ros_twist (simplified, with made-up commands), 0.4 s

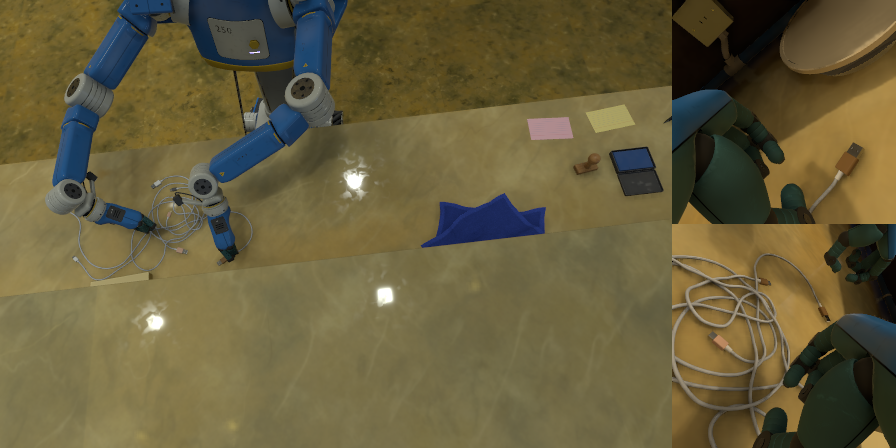R 661 -239 44, 0 -1 -100, 15 99 -1, 13, tips 17 27 106, 18 66 107, 6 44 74. L 702 29 60, -1 0 -100, -91 -42 1, 13, tips 17 -28 106, 17 -67 107, 6 -44 74. Base. Camera 1065 407 1226, -36 -7 -93, -9 100 -5

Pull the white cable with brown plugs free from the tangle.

right_twist: {linear: {x: 0.000, y: 0.000, z: 0.000}, angular: {x: 0.00, y: 0.00, z: 0.00}}
right_gripper: {position: 0.012}
right_thumb: {thumb_x: 0.000, thumb_y: 0.000, thumb_z: 0.000}
right_index: {index_x: 0.000, index_y: 0.000, index_z: 0.000}
right_middle: {middle_x: 0.000, middle_y: 0.000, middle_z: 0.000}
left_twist: {linear: {x: 0.010, y: -0.010, z: -0.030}, angular: {x: 0.01, y: -0.01, z: 0.00}}
left_gripper: {position: 0.013}
left_thumb: {thumb_x: 0.000, thumb_y: 0.000, thumb_z: 0.000}
left_index: {index_x: 0.000, index_y: 0.000, index_z: 0.000}
left_middle: {middle_x: 0.000, middle_y: 0.000, middle_z: 0.000}
cmd_vel: {linear: {x: 0.000, y: 0.000}, angular: {z: 0.000}}
